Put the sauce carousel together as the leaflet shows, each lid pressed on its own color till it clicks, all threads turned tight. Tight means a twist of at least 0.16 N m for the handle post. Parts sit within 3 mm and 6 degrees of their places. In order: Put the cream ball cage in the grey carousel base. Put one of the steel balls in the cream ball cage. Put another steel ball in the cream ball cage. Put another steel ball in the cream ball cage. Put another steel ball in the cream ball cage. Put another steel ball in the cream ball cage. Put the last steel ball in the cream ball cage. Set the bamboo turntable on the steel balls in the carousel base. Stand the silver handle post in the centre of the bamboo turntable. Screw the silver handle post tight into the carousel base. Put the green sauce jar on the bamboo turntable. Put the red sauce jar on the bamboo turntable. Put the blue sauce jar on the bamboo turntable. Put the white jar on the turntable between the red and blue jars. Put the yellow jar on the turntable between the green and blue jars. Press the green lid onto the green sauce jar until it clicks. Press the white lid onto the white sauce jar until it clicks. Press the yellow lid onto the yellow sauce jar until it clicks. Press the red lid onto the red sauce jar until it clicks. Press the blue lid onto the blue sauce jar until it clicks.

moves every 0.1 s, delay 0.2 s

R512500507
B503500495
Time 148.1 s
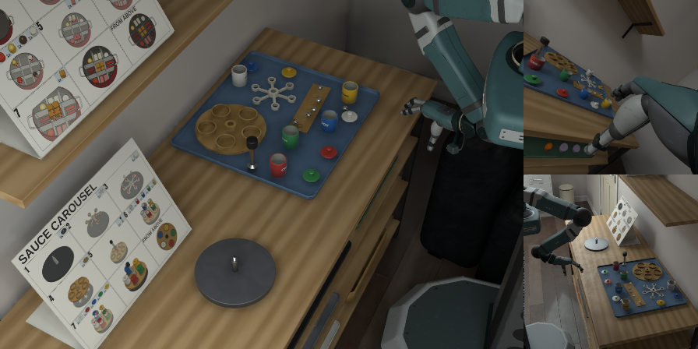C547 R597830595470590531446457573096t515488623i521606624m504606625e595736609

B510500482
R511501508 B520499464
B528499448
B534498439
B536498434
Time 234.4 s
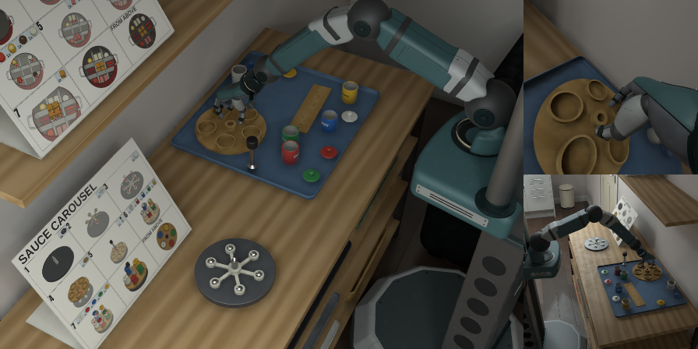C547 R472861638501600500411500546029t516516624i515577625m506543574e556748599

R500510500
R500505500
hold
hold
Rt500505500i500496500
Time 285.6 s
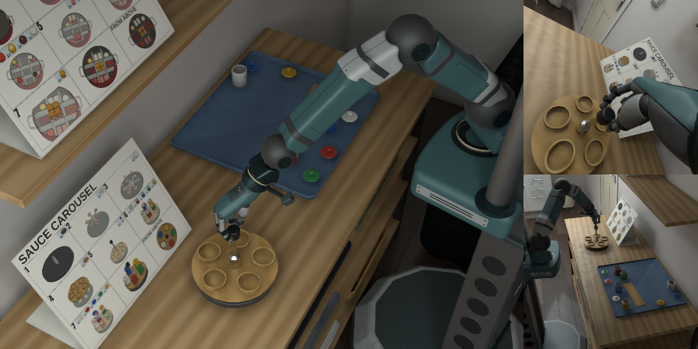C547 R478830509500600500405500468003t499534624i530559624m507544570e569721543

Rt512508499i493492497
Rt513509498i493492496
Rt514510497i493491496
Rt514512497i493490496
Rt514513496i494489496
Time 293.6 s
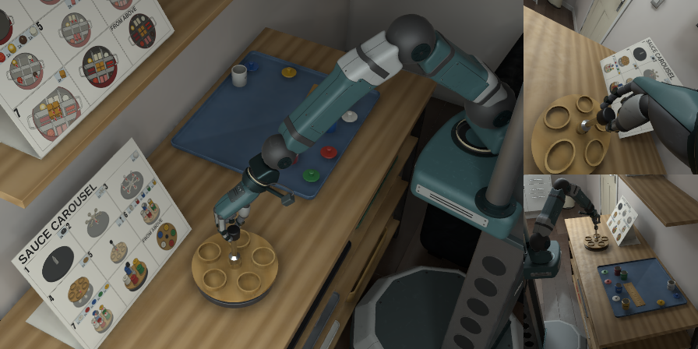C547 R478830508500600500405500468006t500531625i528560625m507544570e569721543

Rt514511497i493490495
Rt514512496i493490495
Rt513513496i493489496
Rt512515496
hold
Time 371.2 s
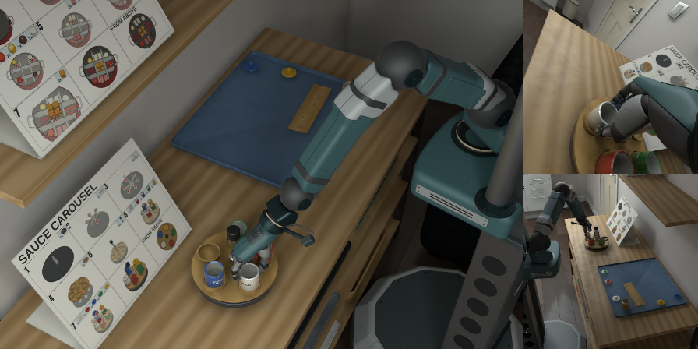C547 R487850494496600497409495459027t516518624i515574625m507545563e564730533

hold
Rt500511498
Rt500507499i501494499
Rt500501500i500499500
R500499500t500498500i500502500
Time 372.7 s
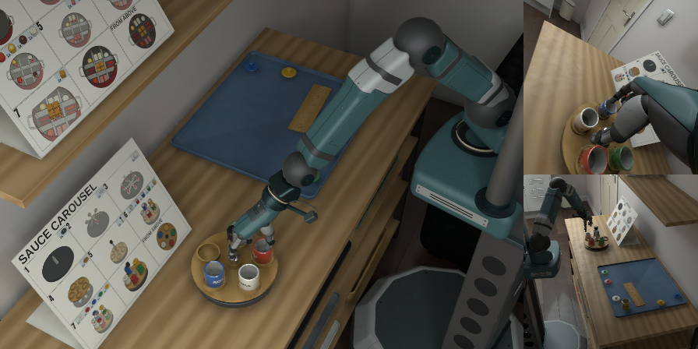C547 R489828500496600497408495462049t515503624i515590625m507544573e577714542

R518468542499508498500
R519472545500509498500
R521476547500509498500
R522479548499510498500
R523482549499511498500
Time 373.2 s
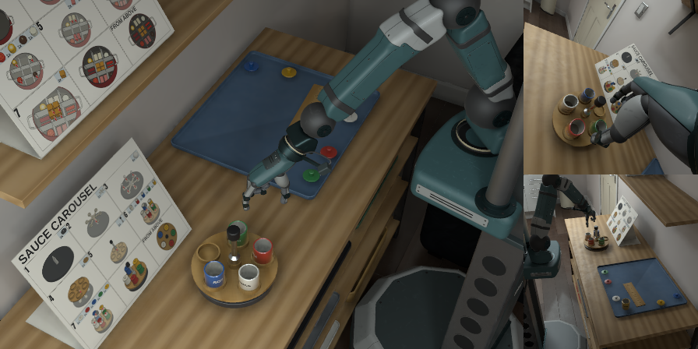C547 R499810520497600496403496476049t515503625i515590625m507543574e594702554

R523485551499512499500
R523487552499513499500
R523489552499513498500
R524492553499514498500
R524494554499515498500
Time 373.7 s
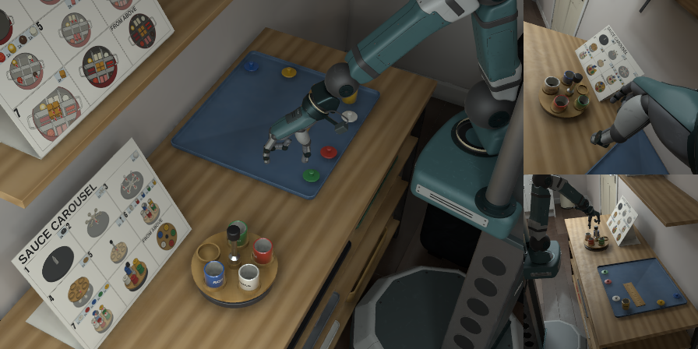C547 R511801546498600493400498498049t515503625i515590625m507543574e612696561

R523495555499516499500
R523497555499516499500
R523499555499517499500
R523500555499517499500
R523502556499518499500
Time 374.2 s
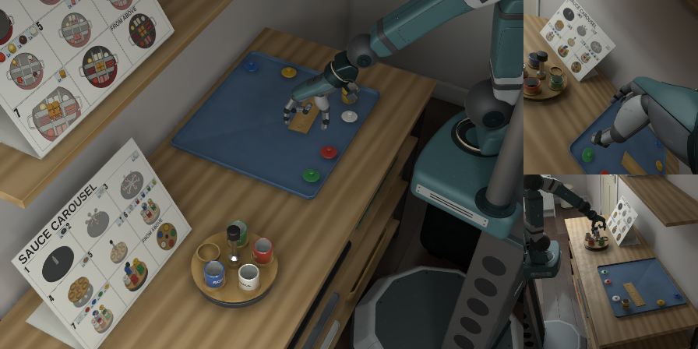C547 R524799572498600491403500526049t515503625i515590625m507543574e625695563

R523503557499518499500
R523505557499519499500
R522506557499519500500
R522508557499518500500
R522510557499518500500
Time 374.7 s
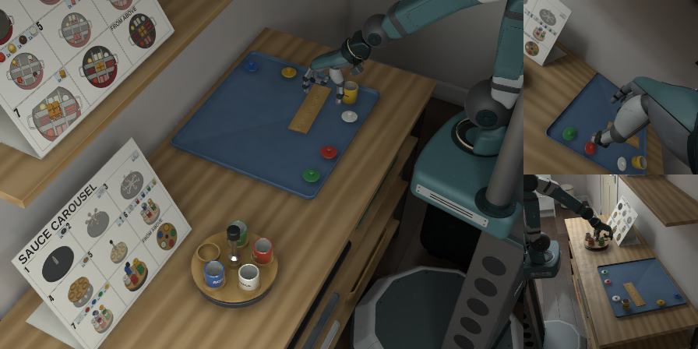C547 R535800599495599489417502556049t515503625i515590625m507543574e627695562

R522512557499518500500
R522514557499517500500
R522516556499516500500
R522518555499516500500
R522520553499515500500
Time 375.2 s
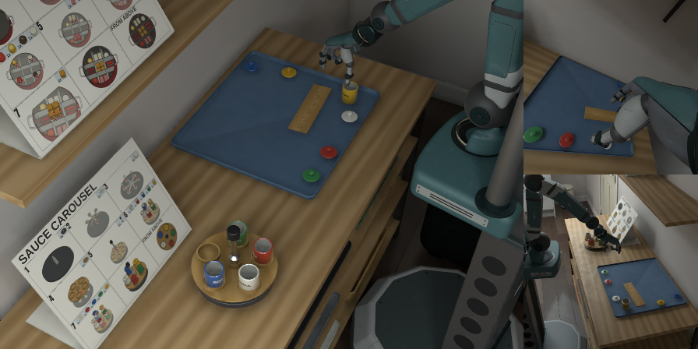C547 R545806627492599488439504579049t515503625i515590625m507543574e619696569

R522523552500514501500
R522526550500513501500
R521530548500512501500
R520534545500511501500
R519538541499510501500
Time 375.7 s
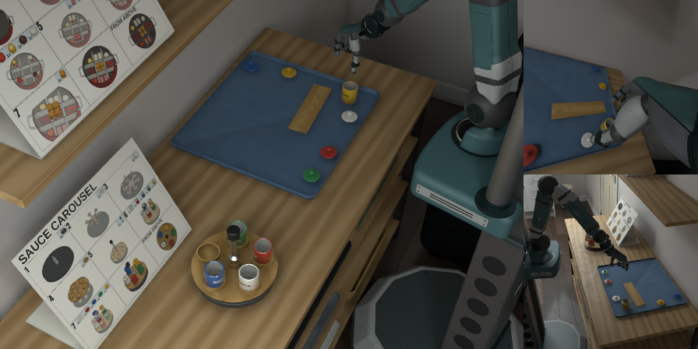C547 R555817652488599489462506592049t515503625i515590625m507543574e610700587

R518543536499509500500
R515546530500507500500
R511547521501505501500
R507543512501503501500
R504533506
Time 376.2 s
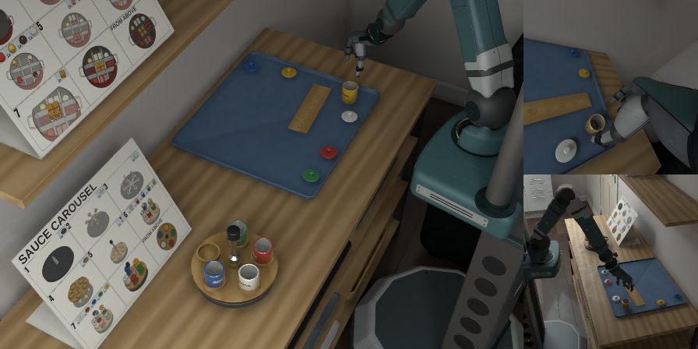C547 R562839670485598489476507597049t515503625i515590625m507543574e602713609

R502522503
R501510501500500500500
R501503500
hold
hold
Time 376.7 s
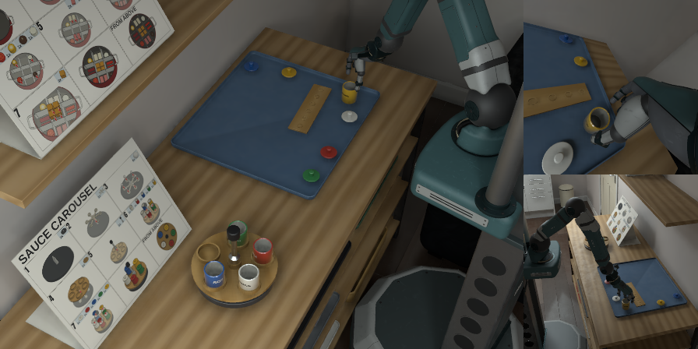C547 R564851673484598490478507597049t515503625i515590625m507543574e599719616

R498507500t500504500i500495500
R497515500500499500500
R497518500t500504500i500495500
R499516500t500504500i500495500
R500511500t500504500i500495500
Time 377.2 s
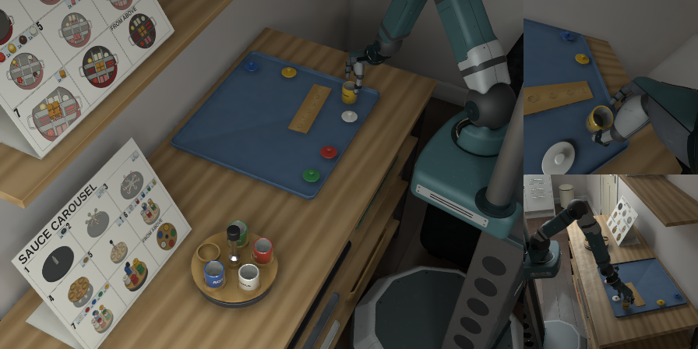C547 R563856673485598489478507597043t516507625i515585625m507543574e598723619

R500507500t500504500i500495500
R500503500t500504500i500495500
Rt500504500i500495500
Rt500503500i500495500
Rt500504500i500495500
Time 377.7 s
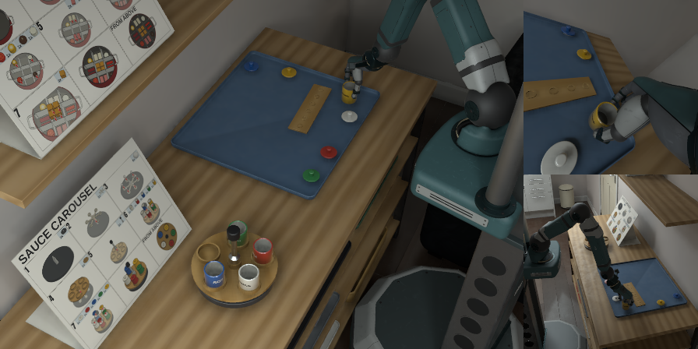C547 R563860673485598490478507597033t515512625i515577625m507543574e597726621

Rt500504500i500495500
Rt499500500i500499500
Rt500504499i500496499
Rt500508499i501492499m500500497
Rt501511499i501490498
Rm500500497
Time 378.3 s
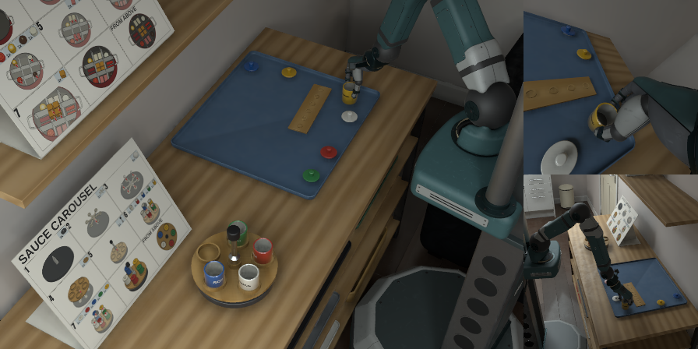C547 R563860673485598490478507597029t515515624i515574625m507543573e597726621

R499499499t501512499i501489498m500500497
R498492497500499500500m500500497
R495485492500498500500m500500497
R487480480500495500500m500500497
R479479468500492500500
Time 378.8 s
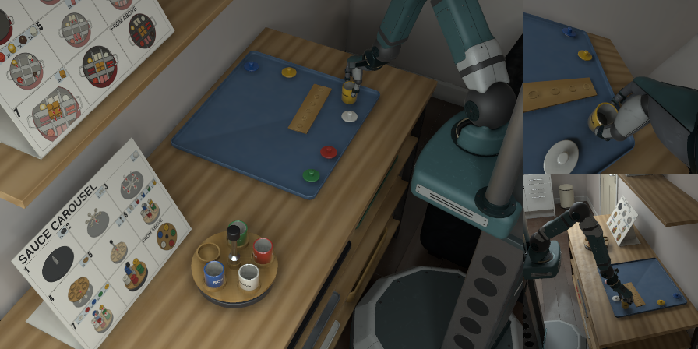C547 R562857671485598489476507597028t516516624i515573625m507544568e597723618

R473480460500490500500m500500497
R470482455500489500500
R469483454499488500500
R468484453499487500500m500501498
R467485452500487500500
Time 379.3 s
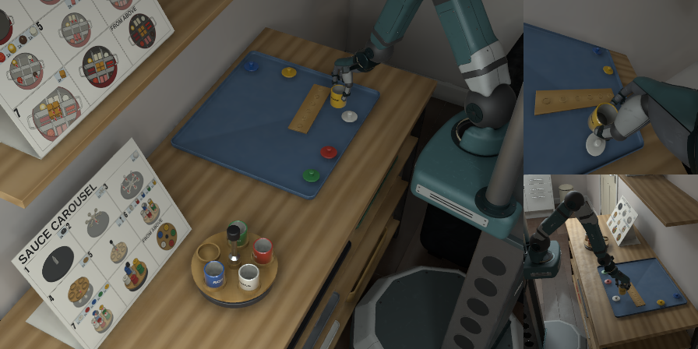C547 R549846651487598487459507591028t516516624i515573625m507544564e594713604

R467486452500486500500
R467487451499486500500
R467488451499486500500
R466488451500486501500
R466489450500486501500
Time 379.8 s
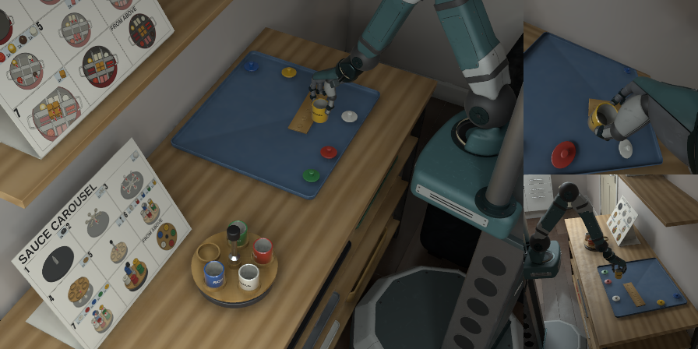C547 R533839626491598484437507578028t516516624i515573625m507545563e591708590

R467489450499486500500
R467490450499486500500
R466491450499486500500
R466491450499486500500
R467491449500487501500
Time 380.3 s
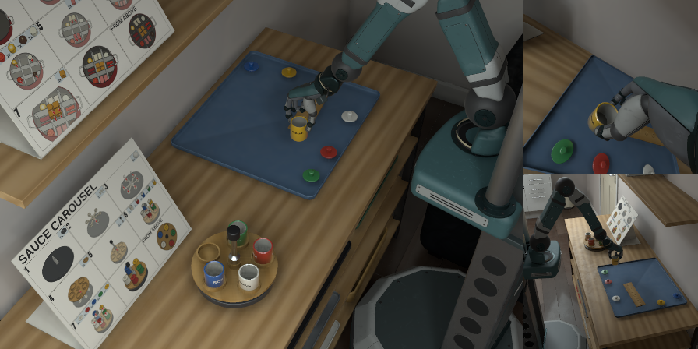C547 R517834601496598482420507559028t516516624i515573625m507545563e587706579

R467492449499487501500
R467493449499488500500
R467494449499488500500
R468494449500488501500
R468495449500489501500
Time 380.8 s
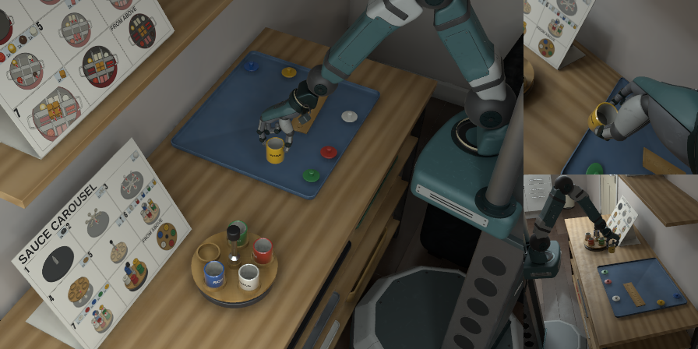C547 R500830576500598481408507539028t516516624i515573625m507545563e582708569

R468496450499490500500t499511498
R467497450499490500500
R468499449500490501500
R469500450500491501500
R469502450500491500500
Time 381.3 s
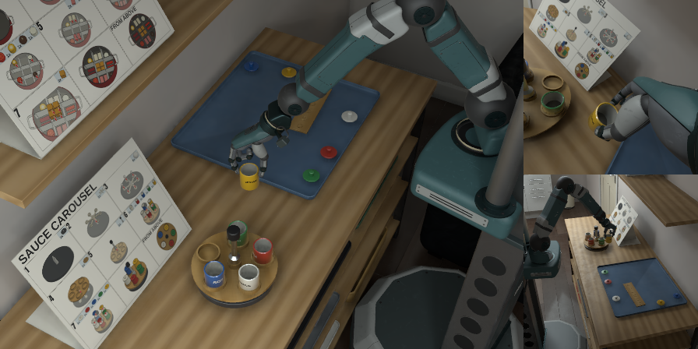C547 R483828550503598482402507520028t514516624i515573625m507545563e573714560

R469505451500492500500
R469510451499493501500
R471514453499493501500
R476521460500494501500
R481527470500496501500t501511499
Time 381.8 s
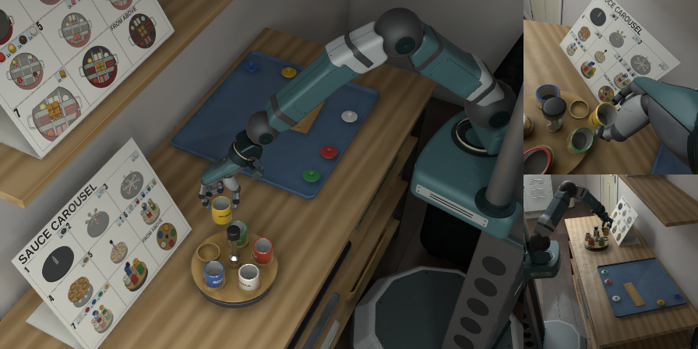C547 R467832525506598483400507505028t514516624i515573625m507545563e562726550

R489528483499498501500
R496523493
R499513499
hold
hold
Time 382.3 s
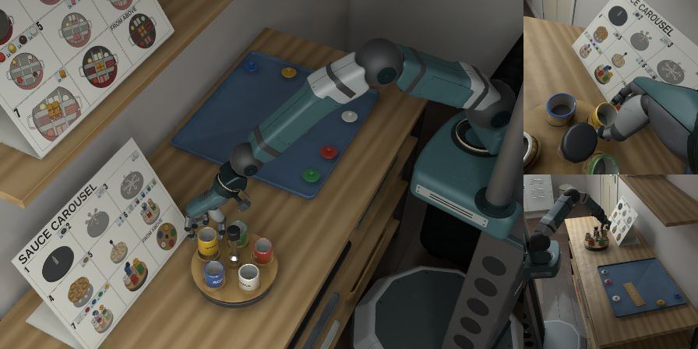C547 R462844516507598482400507501028t515516624i515573625m507545563e555737545

hold
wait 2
R501502501499501500500
R501504502498503500500
R500505502
R500506501499501500500
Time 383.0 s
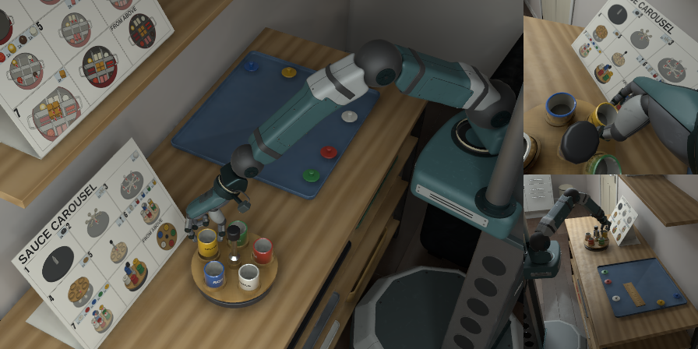C547 R462845516506598481400507503028t515516624i515573625m507545563e555738545

R500506500
R501505500
R500505500
R500506500
R500506501
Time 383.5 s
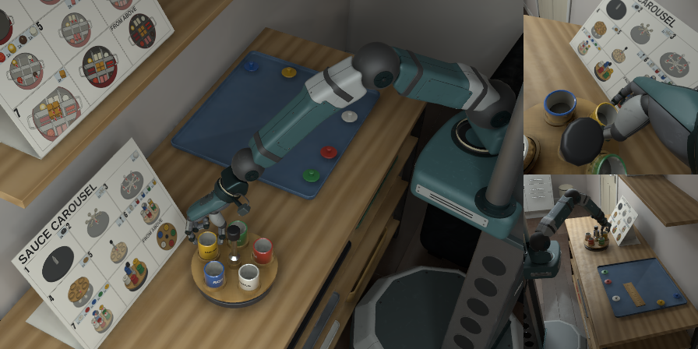C547 R462848516506598480400506504028t515516624i515573625m507545563e554739545

R500504501t502511499
hold
hold
Rt501509499i501491499
R500499500t500504500i500496500
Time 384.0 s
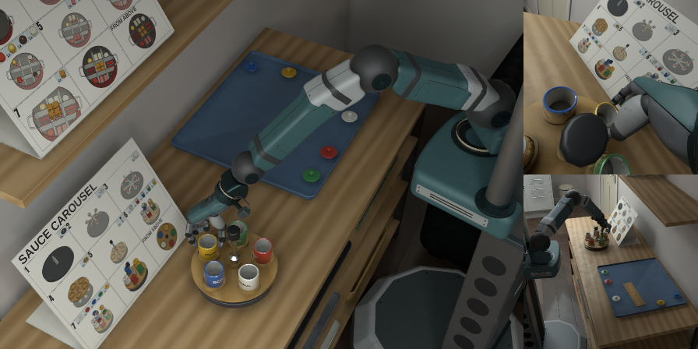C547 R462850516506598480400506504028t516516624i515573625m507545563e553741545

Rt500499500i500501500
R501498500t499497500i500503500
R501491501t499495500i500504500
R503482503500500500500t499494500i500508500m500499504
R512475512501500500500t500498500i500506500m500498507
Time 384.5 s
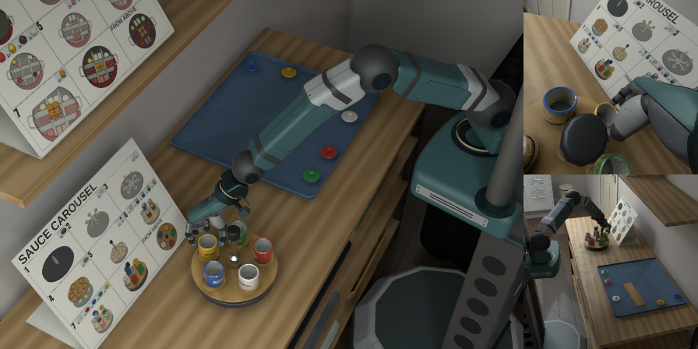C547 R462849516505598480400506504033t515513625i515576626m507545563e554739545

R521473522502500500500m500499508
R530477532502501500500t500502500m500500506
R535485537503501501500m500501504
R537492540503501501500m500501503
R538497541504501500500
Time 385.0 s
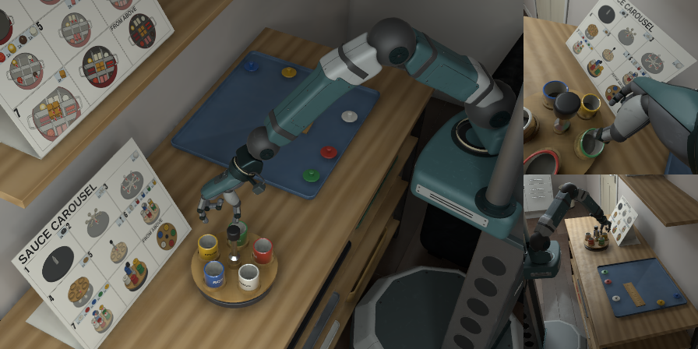C547 R474837529504599483400505505037t515511625i515582626m507543572e563724551

R538500542503502500500
R538502542503503500500
R538505542503503500500
R537507542504503500500
R537508542504504500500
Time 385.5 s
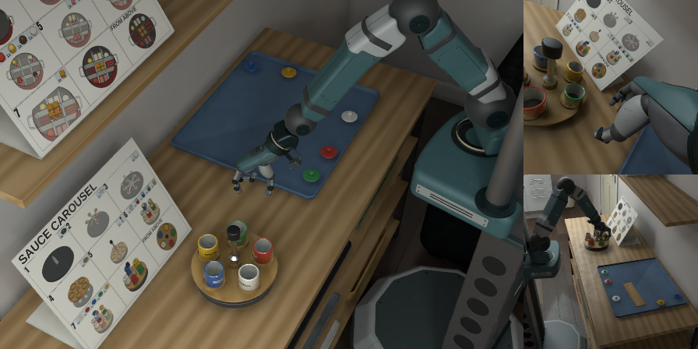C547 R494837551502599489401503510037t515511625i515582626m507544574e574713560

R537509541503505500500
R537511541503506500500
R537513542504506500500
R537515542504506500500
R536517540504507500500
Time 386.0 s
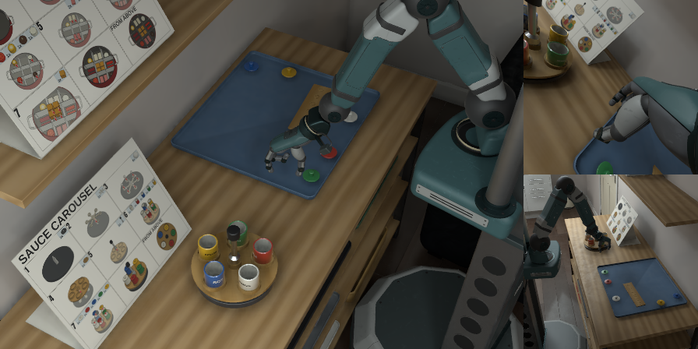C547 R513843572500600495402501519037t515511625i515582626m507544574e579710569

R532520536503507499500
R527522531503506499500
R518522521502504500500
R509520512
R503512505500501500500
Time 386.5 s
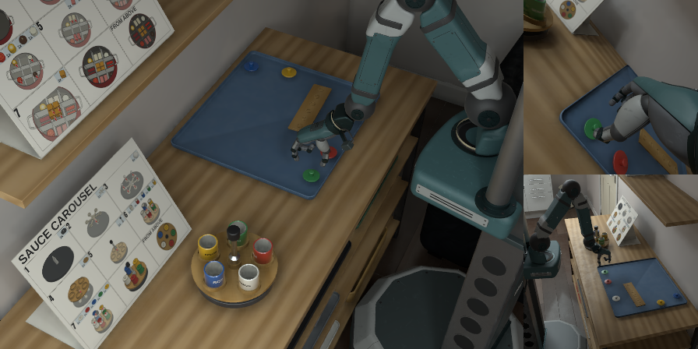C547 R528853589500600500405500530037t515511625i515582626m507544574e575714578

R501504502
R501500501500500500500
hold
R499501500t500504500i500495500
R499507500
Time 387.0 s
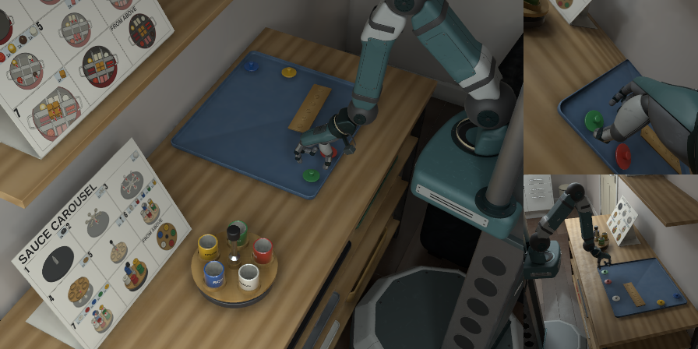C547 R529856590500600500405500531037t515511625i515582626m507544574e572717580

R500514500t500504500i500495500
R500517500t500504500i500494500
R500516500t500504500i500494500
R500512500t500504500i500494500
R500508500t500504500i500494500
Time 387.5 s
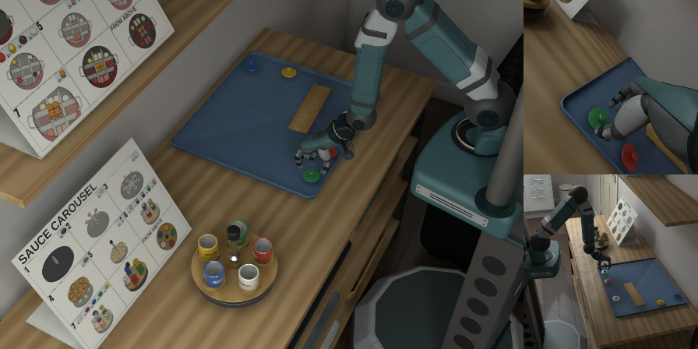C547 R529863590500600500405500531027t515517625i515574626m507544574e567723582

Rt500505500i500494500
Rt500505500i500494500
Rt500505500i501494500
Rt500505500i501494500
Rt500505500i501494500
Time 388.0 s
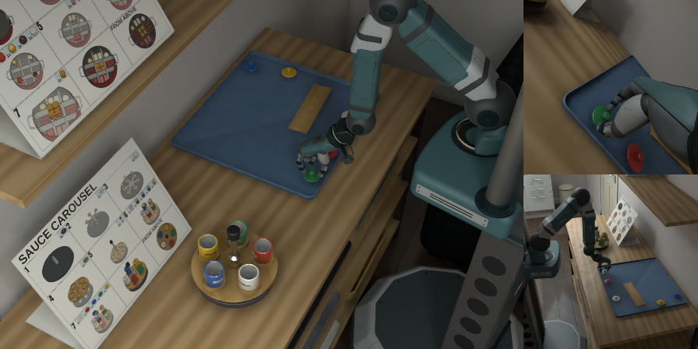C547 R529865590500600500405500531016t515524625i515565626m507544574e565725582

Rt499506500i500494500
Rt500503500i500498500
Rt500504499i500496499
Rt501509498i502490497m500500497
Rt501511497i502489496
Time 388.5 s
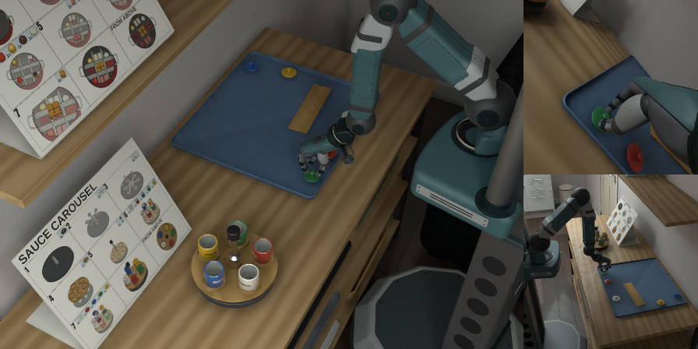C547 R529865590500600500405500531007t515530625i516559626m507544574e565725582

Rt501511497i502489496m500500497
Rm500500497
Ri501490497m500500497
Rm500500497
hold
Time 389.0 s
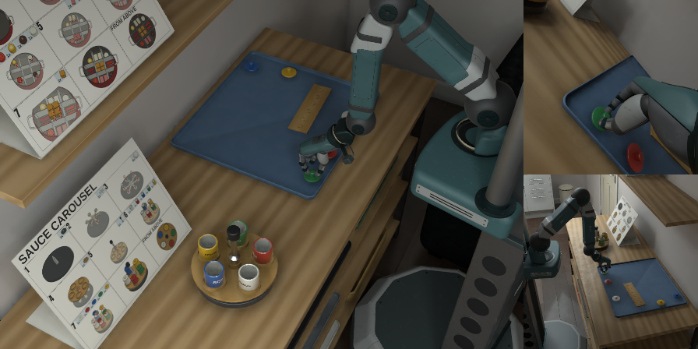C547 R529865590500600500405500531004t515531624i516556625m507544569e565725582

Rm500500497
hold
hold
R498492498500499500500m500500497
R495484493500498500500
R487478482500494500500
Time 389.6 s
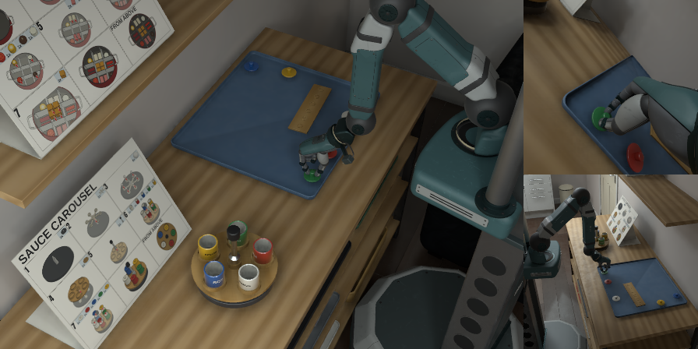C547 R529865590500600500405500531004t515531624i516556626m507544565e566724582

R478475471500491500500
R471475463500489500500
R468476459500488500500
R467478457500488500500
R467479456500489500500
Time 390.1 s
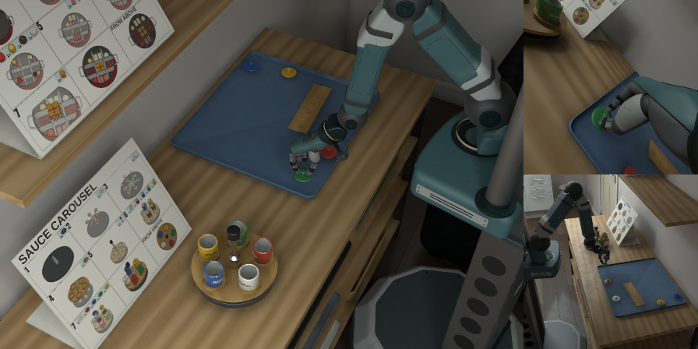C547 R519853577500600500401500516004t515531624i516556626m507544563e572715570

R467480456499489500500
R467481455500490500500
R466483455500490500500
R466484455499491500500
R466486455499492501500
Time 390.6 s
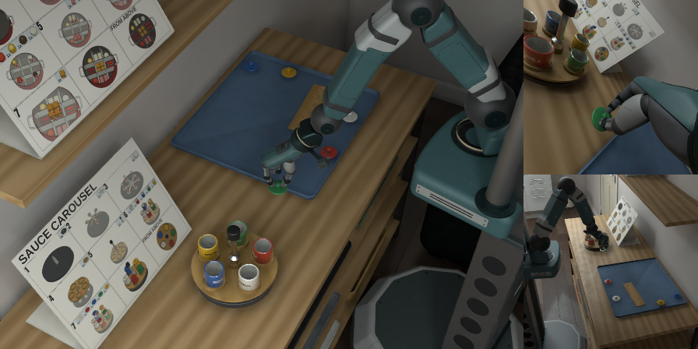C547 R501842554500600500400500496004t515531624i516556626m507544563e574713560

R467487455499492501500
R469491457500493500500
R472496462500494500500
R481505474500496501500
R490511486500498501500
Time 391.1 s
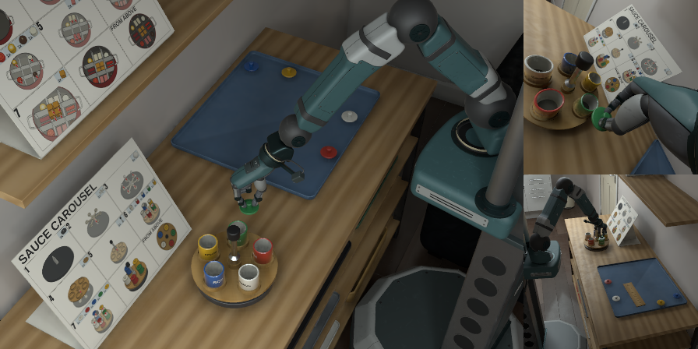C547 R483836532501600500402501481004t515531624i516556626m507544563e568719551

R497509494
hold
hold
hold
R500504500500500500500
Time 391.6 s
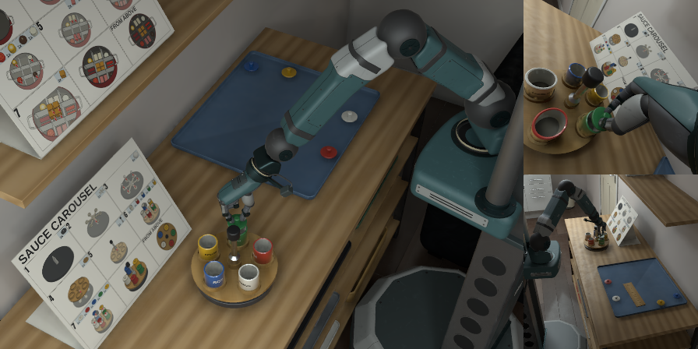C547 R479839526500600500402500478004t515531624i516556626m507544563e566722549

R501508500
R501509500
R500509500
R500508500
R500507500
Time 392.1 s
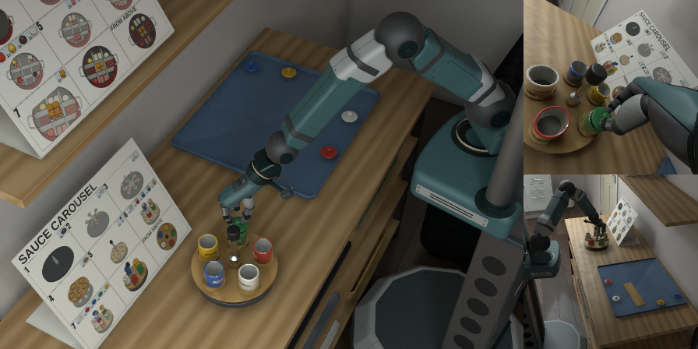C547 R480842526500600500402500478004t515531624i516556626m507544563e564724549

R500506500
R501508501
hold
hold
hold
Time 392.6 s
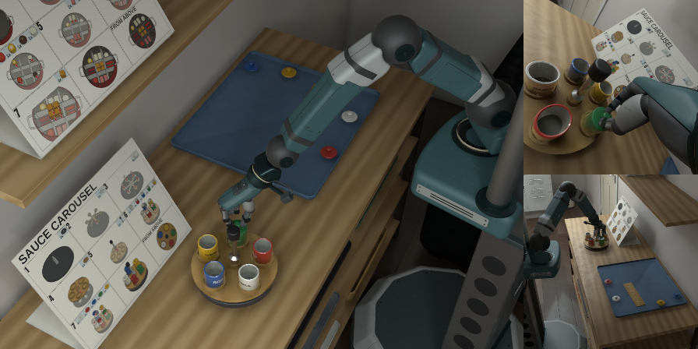C547 R479844526499600500402499479004t515531624i516556625m507544563e563725548

R501504500t500508498i501493497m500501500
R501501500t500503499i500497499m500501500
R500500501t500499500i500501500m500499500
R501499502t500497500i499503500m500499500
R503494504t500495500i499505500
